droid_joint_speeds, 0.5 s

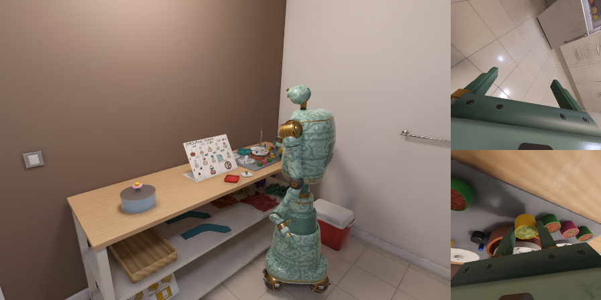R joints 35 82 -63 126 71 -61 44, 357 -341 926, 31 14 -94, -41 91 0, 43. L joints -14 2 3 46 12 -93 61, -77 325 589, -75 26 -60, -18 80 57, 110. Torso joints 408. Base. Camera -395 1623 1621, 52 -80 -30, -84 -54 0

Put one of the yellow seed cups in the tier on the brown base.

[0.32, -0.19, 0.16, -0.02, 0.38, -0.60, 0.46, 0.63, 0.00, 0.00, 0.00, 0.00, 0.00, 0.00, 0.00, 0.00, 0.000, 0.000, 0.000, 0.000]
